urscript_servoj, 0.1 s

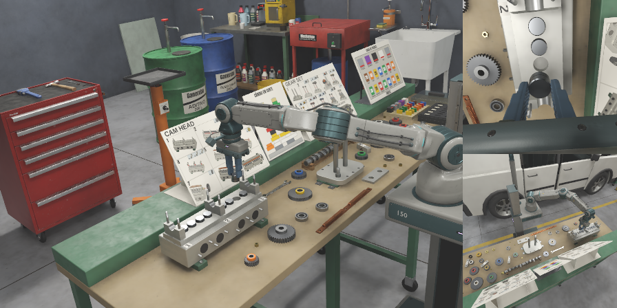R joints 29 69 -74 58 64 89 95, 427 -550 208, 0 1 -100, 2 -100 -1, 28. Torso joints 569. Base. Camera 1414 521 906, -62 -68 -40, -71 70 -9
servoj([0.5105, 1.2039, -1.2861, 1.0118, 1.1114, 1.5460, 1.6564])
rq_move(189)
set_torso([0.569])
set_base([0.000, 0.000, 0.0000])

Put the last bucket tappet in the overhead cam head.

servoj([0.5013, 1.2561, -1.2628, 1.0487, 1.1427, 1.4810, 1.6387])
rq_move(255)
set_base([0.000, 0.000, 0.0002])
